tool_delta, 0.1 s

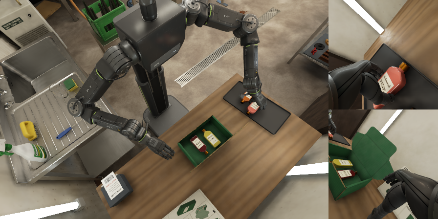R -75 773 147, 29 94 -17, 81 -34 -48, 81, tips 13 -11 103, 18 89 104, 4 90 105, -11 90 102, -24 88 86. L 483 920 432, 10 99 10, -69 0 72, 47, tips 13 -10 105, 17 -69 105, 3 -69 105, -11 -69 102, -23 -65 92. Base. Camera 945, -9 90 43, 99 10 0

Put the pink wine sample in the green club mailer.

R500500500t500500500i500499500r500500500l500500500 L496501459502500516485t501476496i500514498m500506499r500504500l500500500 B500500500
